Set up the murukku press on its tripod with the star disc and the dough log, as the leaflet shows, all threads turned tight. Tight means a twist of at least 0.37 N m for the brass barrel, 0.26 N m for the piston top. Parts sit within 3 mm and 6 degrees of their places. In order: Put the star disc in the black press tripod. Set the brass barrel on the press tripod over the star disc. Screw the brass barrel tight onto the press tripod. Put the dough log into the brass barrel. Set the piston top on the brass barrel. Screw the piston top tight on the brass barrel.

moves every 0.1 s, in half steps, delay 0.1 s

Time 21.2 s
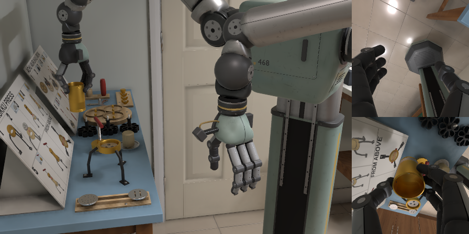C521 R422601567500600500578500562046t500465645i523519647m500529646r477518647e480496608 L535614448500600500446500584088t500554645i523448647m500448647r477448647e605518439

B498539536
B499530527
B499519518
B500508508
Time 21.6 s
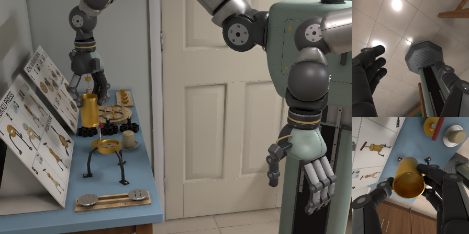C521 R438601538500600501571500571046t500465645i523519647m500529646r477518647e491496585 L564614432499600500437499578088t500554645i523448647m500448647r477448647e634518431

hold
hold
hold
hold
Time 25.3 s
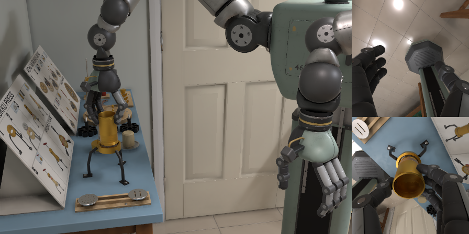C521 R450612531499600500407499538046t500465645i523519647m500529646r477518647e492496581 L567614431500600500436500577088t500554645i523448647m500448647r477448647e637518430

R504506500
R504506502
R504496502
hold
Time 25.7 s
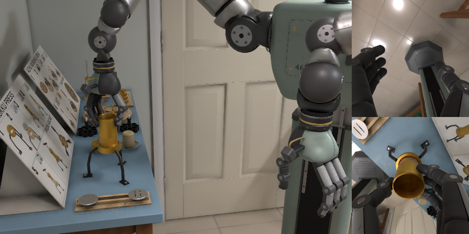C521 R450613531499600500407499538045t500465645i523519646m500528646r477518646e491497581 L567614431500600500436500577088t500554645i523448647m500448647r477448647e637518430

hold
hold
hold
hold
R503498504499514502500
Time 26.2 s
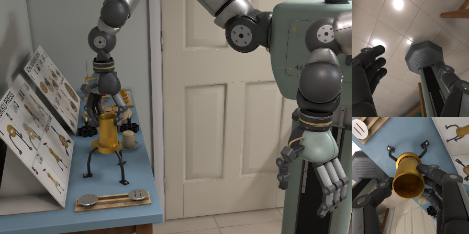C521 R450613531499600500407499538045t500465645i523519646m500528646r477518646e491497581 L567614431500600500436500577088t500554645i523448647m500448647r477448647e637518430

R503498504499534502500
R504498505500554500500
R504500505498572499500
R505500503498592499500
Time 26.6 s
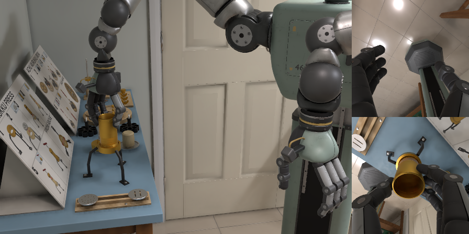C521 R450613531498600500423499563045t500465645i523519646m500528646r477517646e490498583 L567614431500600500436500577088t500554645i523448647m500448647r477448647e637518430

R505500503499606497500
R505500503499610497500
R505500503500612500500
R505500503500612500500
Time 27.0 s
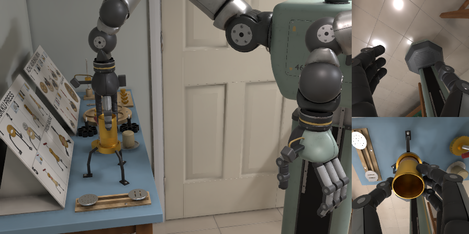C521 R450614531499600501489499599045t500465645i523519646m500528646r477517646e487504587 L567614431500600500436500577088t500554645i523448647m500448647r477448647e637518431

R506498501498614499500i500490498m500488497r500490497
R504498502498610499500
R504500502498610499500
R504500502500612500500
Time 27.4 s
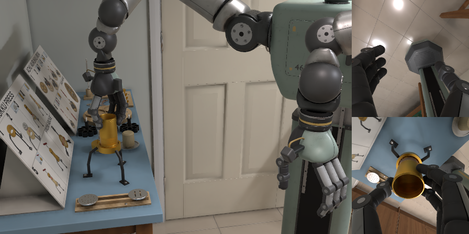C521 R451614531500600501567500575045t500465645i523519647m500528646r477517646e484510591 L567614431500600500436500577088t500554645i523448647m500448647r477448647e637518430

R502498501500612500500
R502500501498612499500
R502500501498612499500e495512502
R501500503498612499500e498500495
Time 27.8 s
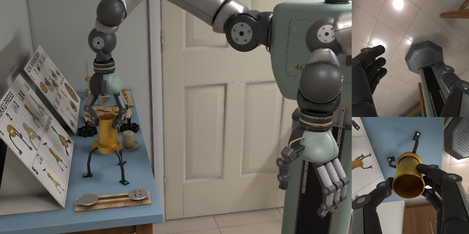C521 R451614530501600500600499500045t500465645i523519647m500528646r477518647e482516593 L567614431500600500436500577088t500554645i523448647m500448647r477448647e637518430

R501500503500612500500
R501500503500610500500e497502496
R501500503498612499500e499500497
R500500504498610499500e497506501
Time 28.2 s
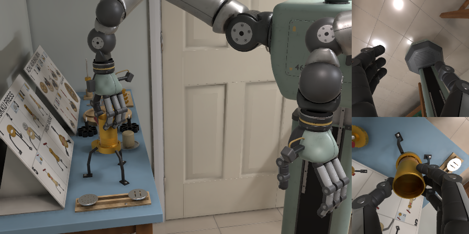C521 R450614530501600499567499426045t500465645i523519647m500529646r477518647e482517594 L567614431500600500436500577088t500554645i523448647m500448647r477448647e637518430

R500500504500612500500e497502496
R500500504501612498500i500489496r500488496e496504498
R500500504500612500500e500496496
R502500505500610500500e499498497
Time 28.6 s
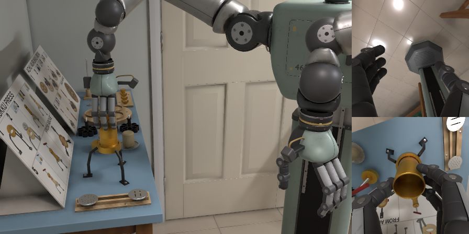C521 R450614530500600499489499401045t500466644i523519647m500529646r477518647e481517594 L567614431500600500436500577088t500554645i523448647m500448647r477448647e637518431

R502498505500612500500e497506501
R501500507498612499500e499500497
R502500505498606499500
R503498506500584500500
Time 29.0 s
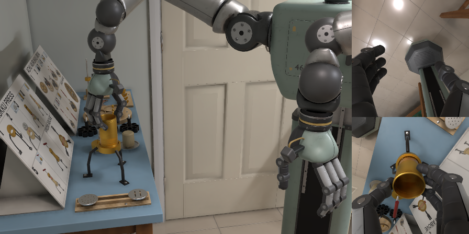C521 R450614530499600498419498441045t500466644i523519647m500529646r477518647e482517595 L567614431500600500436500577088t500554645i523448647m500448647r477448647e637518430

R502498505500558500500e495508497
R502500505500530500500
hold
hold
